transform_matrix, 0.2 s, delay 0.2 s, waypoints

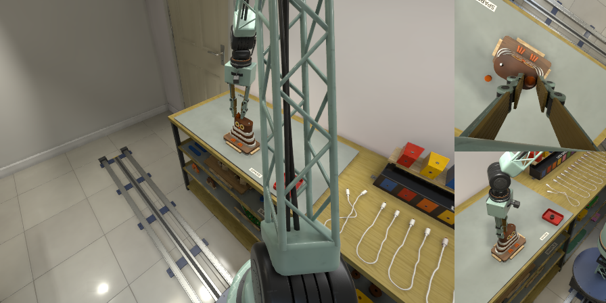R 635 -477 184, 0 0 -100, 92 39 0, 31. Camera 41 154 727, 53 -50 -68, -68 -73 0
matrix: -0.392 0.920 0.003 0.635 0.920 0.392 -0.001 -0.477 -0.002 0.002 -1.000 0.184; gripper: 0.031

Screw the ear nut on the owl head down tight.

matrix: -0.486 0.874 0.003 0.634 0.874 0.486 -0.001 -0.477 -0.002 0.002 -1.000 0.184; gripper: 0.018
